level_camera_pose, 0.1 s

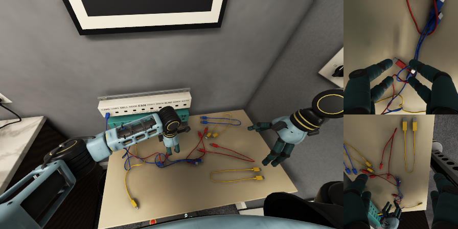R 325 427 212, -26 97 0, -2 0 -100, 112, tips 18 -66 131, 19 66 131, -19 66 131, -19 -66 131. L -7 579 273, 1 100 -1, 33 -1 -94, 28, tips 18 22 131, 19 -22 131, -19 -22 131, -19 22 131. Base. Camera 1448, 0 77 63, 100 0 0
R581607303474597500498500400112t500500500i500500500m500500500r500500500 L498645318501600499533499406028t500500500i500500500m500500500r500500500 B500500500

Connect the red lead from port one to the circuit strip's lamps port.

L497646320501600500565500424028
